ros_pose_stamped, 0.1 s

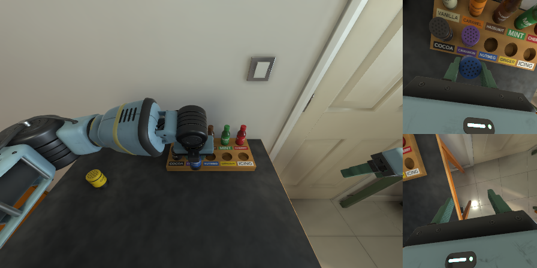R 376 -427 1040, 34 1 -94, 0 -100 -1, 79. L 488 23 967, 34 0 -94, 0 -100 0, 43. Base. Head 0 42. Camera 183 0 1351, 74 0 -67, 0 -100 0
right_pose: {position: {x: 0.3759, y: -0.4266, z: 1.0398}, orientation: {x: -0.985, y: -0.001, z: -0.173, w: 0.006}}
right_gripper: {position: 0.0791}
left_pose: {position: {x: 0.4876, y: 0.0230, z: 0.9675}, orientation: {x: -0.985, y: 0.000, z: -0.172, w: 0.002}}
left_gripper: {position: 0.0432}
base: {forward: 0.0000, left: 0.0000, turn_left: 0.000}
head: {pan: 0.002, tilt: 0.733}

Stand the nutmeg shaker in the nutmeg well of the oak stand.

right_pose: {position: {x: 0.3759, y: -0.4266, z: 1.0397}, orientation: {x: -0.985, y: -0.001, z: -0.172, w: 0.005}}
left_pose: {position: {x: 0.4927, y: -0.0069, z: 0.9665}, orientation: {x: -0.985, y: 0.000, z: -0.173, w: 0.001}}
left_gripper: {position: 0.0394}
base: {forward: -0.0002, left: 0.0000, turn_left: 0.000}
